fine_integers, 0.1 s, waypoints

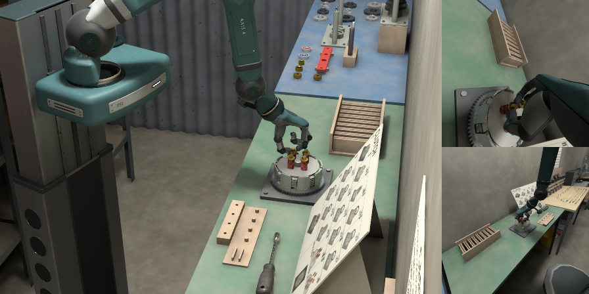R 428 319 90, 17 -12 -98, 56 83 0, 6, tips 18 31 107, 19 61 107, 7 44 63. Base. Camera 1182 -1097 1041, -50 71 -50, 83 56 -2
42769,31865,9020,8576,28122,-940,635,1774,3149,10665,1894,6145,10736,674,4424,6277,0,0,0

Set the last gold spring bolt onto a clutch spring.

42787,31892,8969,8778,28074,-861,934,1776,2898,10665,1900,6395,10737,674,4426,6268,3,5,6
